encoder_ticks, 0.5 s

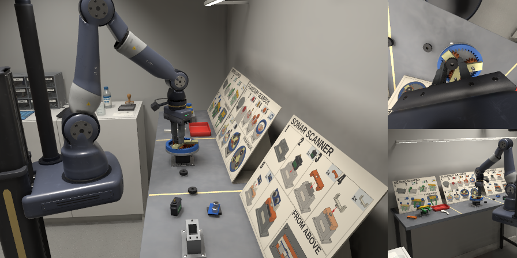R joints -1 19 109 0 52 161, 394 9 107, 0 0 -100, -34 94 0, 29. Torso joints 513. Base. Camera 71 -1026 529, 33 88 -33, 94 -35 -1
2032,2262,3293,2050,2639,3881,29,513,0,0,2048

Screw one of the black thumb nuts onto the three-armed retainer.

2031,2264,3292,2050,2639,3888,44,513,0,0,2048
